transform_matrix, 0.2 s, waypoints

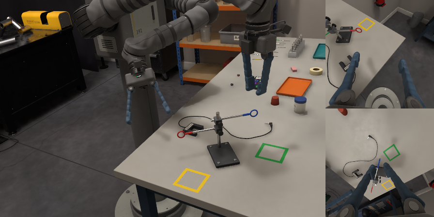R 682 -225 192, -1 -1 -100, 92 -40 0, 25. L 356 -351 84, 50 -48 -73, -79 -60 -15, 124. Camera 1012 -1060 617, -56 68 -47, 80 58 -12
right matrix: 0.398 0.917 -0.006 0.682 0.917 -0.398 -0.008 -0.225 -0.010 -0.002 -1.000 0.192; gripper: 0.025
left matrix: 0.363 -0.789 0.495 0.356 -0.647 -0.596 -0.475 -0.351 0.670 -0.148 -0.727 0.084; gripper: 0.124

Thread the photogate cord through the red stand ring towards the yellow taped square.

right matrix: -0.148 0.989 0.007 0.704 0.989 0.149 -0.013 -0.180 -0.014 0.005 -1.000 0.153
left matrix: 0.361 -0.789 0.497 0.356 -0.645 -0.596 -0.478 -0.352 0.673 -0.148 -0.724 0.085
